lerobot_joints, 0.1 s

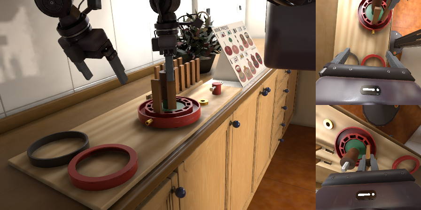R joints 116 10 -109 105 -71 21 153, 408 15 174, 0 -1 -100, -52 86 -1, 11. L joints 129 59 -129 107 -57 35 -126, 478 209 216, 0 -46 -89, -100 -1 0, 110. Torso joints 818. Base. Camera 12 644 360, 55 -76 -35, -83 -56 -7
{"right_j1.pos": 115.7, "right_j2.pos": 10.1, "right_j3.pos": -108.7, "right_j4.pos": 104.6, "right_j5.pos": -70.6, "right_j6.pos": 20.9, "right_j7.pos": 152.8, "right_grip.pos": 10, "left_j1.pos": 129.3, "left_j2.pos": 58.7, "left_j3.pos": -129.1, "left_j4.pos": 107.2, "left_j5.pos": -57.4, "left_j6.pos": 35.1, "left_j7.pos": -126.3, "left_grip.pos": 100, "t1.pos": 818.2, "forward.pos": 0.0, "left.pos": 0.0, "turn_left.pos": 0.0}

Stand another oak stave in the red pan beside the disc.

{"right_j1.pos": 115.0, "right_j2.pos": 8.7, "right_j3.pos": -109.5, "right_j4.pos": 101.9, "right_j5.pos": -69.9, "right_j6.pos": 20.6, "right_j7.pos": 152.4, "right_grip.pos": 6, "left_j1.pos": 129.3, "left_j2.pos": 58.7, "left_j3.pos": -129.0, "left_j4.pos": 107.4, "left_j5.pos": -57.4, "left_j6.pos": 35.0, "left_j7.pos": -126.1, "left_grip.pos": 100, "t1.pos": 818.4, "forward.pos": 0.1, "left.pos": 0.1, "turn_left.pos": 0.0}
